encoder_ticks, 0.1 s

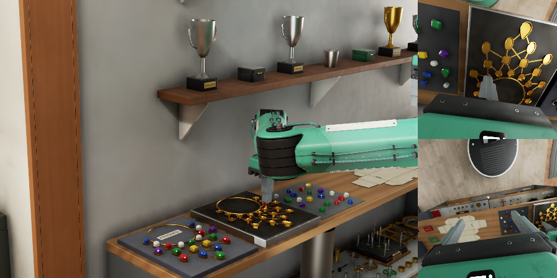R joints 111 41 -83 126 -65 98 -93, 400 -136 313, 0 0 -100, 0 100 0, 110. L joints 79 37 -87 87 81 -85 50, 651 208 46, 1 0 -100, 0 100 0, 0. Torso joints 593. Camera -387 1483 671, 68 -68 -27, -71 -71 2
3311,2519,1108,3480,1312,3158,993,110,2944,2472,1056,3039,2967,1078,2617,0,593

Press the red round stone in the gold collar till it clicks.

3310,2517,1108,3475,1312,3159,990,110,2936,2470,1052,3031,2963,1086,2613,0,592
